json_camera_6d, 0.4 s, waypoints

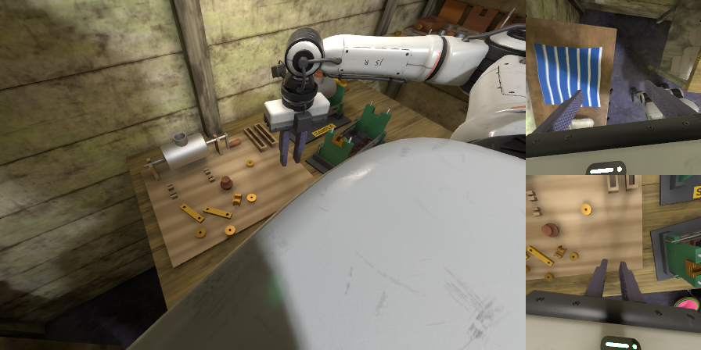R 71 -43 568, 1 64 77, 96 -23 18, 26. L -561 217 123, 0 64 77, 69 -55 46, 128. Base. Head -46 50. Camera 529, 0 -64 -77
{"right": {"position": [0.071, -0.043, 0.568], "rotation": [-0.293, -0.735, 0.611, 0.956, -0.230, 0.182], "gripper": 0.026}, "left": {"position": [-0.561, 0.217, 0.123], "rotation": [-0.719, -0.533, 0.445, 0.695, -0.551, 0.463], "gripper": 0.128}, "base": [0.000, 0.000, 0.000], "head": [-0.802, 0.874]}

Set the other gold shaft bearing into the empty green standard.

{"right": {"position": [-0.063, 0.044, 0.569], "rotation": [0.111, -0.762, 0.638, 0.994, 0.086, -0.071], "gripper": 0.026}, "left": {"position": [-0.561, 0.217, 0.123], "rotation": [-0.719, -0.533, 0.445, 0.695, -0.551, 0.462], "gripper": 0.128}, "base": [0.000, 0.000, 0.000], "head": [-0.802, 0.874]}
